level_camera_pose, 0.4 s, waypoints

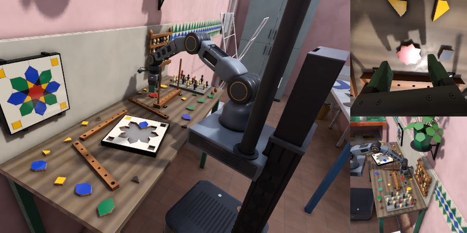R -89 501 1211, -1 100 1, 17 -1 99, 70. Base. Camera 561, 5 50 87, 100 -10 0
R478625553499600501517499599070 B500500500

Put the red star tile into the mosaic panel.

R478633553499600501517499598070
